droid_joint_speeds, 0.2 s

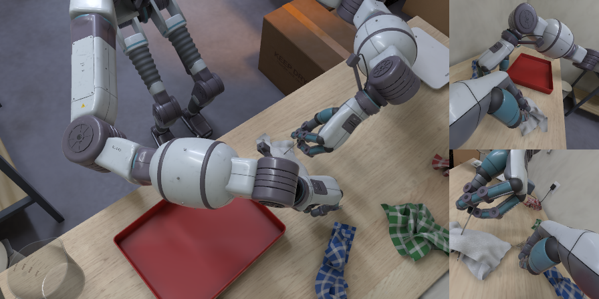R joints 113 33 -62 76 89 -73 -26, 901 -94 904, 1 1 -100, 44 90 1, 0, tips 20 51 153, 30 65 154, 6 65 154. L joints 111 32 -60 84 111 -79 10, 752 -11 957, -58 -30 -76, -57 81 12, 0, tips 19 -47 152, 30 -60 154, 6 -63 154. Torso joints 278. Base. Camera 1069 -467 1790, -41 29 -87, 58 82 0

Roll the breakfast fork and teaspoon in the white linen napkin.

[0.00, -0.03, 0.01, -0.05, 0.04, -0.03, -0.10, 1.00, 0.000, 0.000, 0.000, 0.000, 0.000, 0.000, 0.000, 0.000, 0.000, 0.00, 0.00, 0.00, 0.00, 0.00, 0.00, 0.00, 1.00, 0.000, 0.000, 0.000, 0.000, 0.000, 0.000, 0.000, 0.000, 0.000, 0.000, 0.000, 0.000, 0.00]
